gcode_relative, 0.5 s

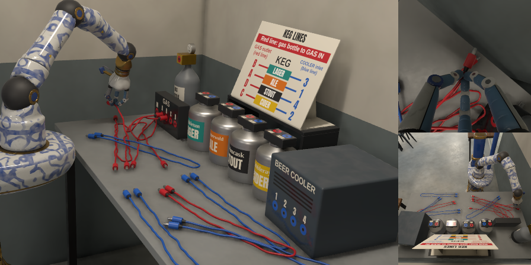R 499 378 857, -5 38 -92, 99 15 1, 2, tips 0 -12 148, 4 4 147, -7 6 144. Base. Camera -203 -1610 1478, 46 82 -33, 88 -47 6

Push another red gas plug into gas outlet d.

G91 G1 X20.0 Y-65.8 Z26.7 A-3.9 B6.7 C-26.1 S0.0
